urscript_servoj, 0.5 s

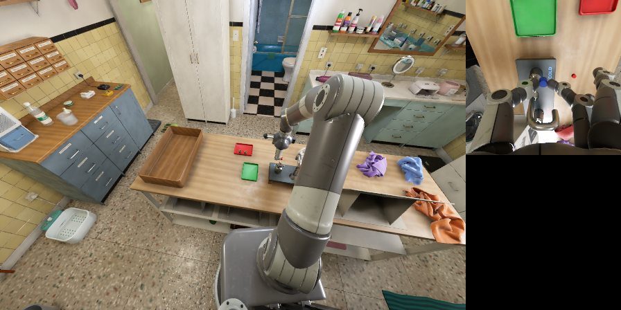R joints 26 36 13 101 -24 50 -2, 595 -153 200, 1 0 -100, 95 -32 1, 14, tips 0 -20 176, 30 101 174, 0 17 177, -30 100 174. Torso joints 921. Base. Camera 16 152 925, 63 -4 -77, -7 -100 0
servoj([0.4498, 0.6336, 0.2213, 1.7702, -0.4228, 0.8731, -0.0299])
rq_move(232)
set_thumb([0.000, -0.020, 0.176])
set_index([0.030, 0.101, 0.174])
set_middle([0.000, 0.017, 0.177])
set_ring([-0.030, 0.100, 0.174])
set_torso([0.921])
set_base([0.000, 0.000, 0.0000])

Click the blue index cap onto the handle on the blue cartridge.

servoj([0.5102, 0.5863, 0.2191, 1.8384, -0.4076, 0.8586, -0.0871])
rq_move(255)
set_thumb([0.000, -0.014, 0.173])
set_index([0.030, 0.097, 0.176])
set_middle([0.000, 0.009, 0.174])
set_ring([-0.030, 0.095, 0.176])
set_base([0.000, 0.000, 0.0001])
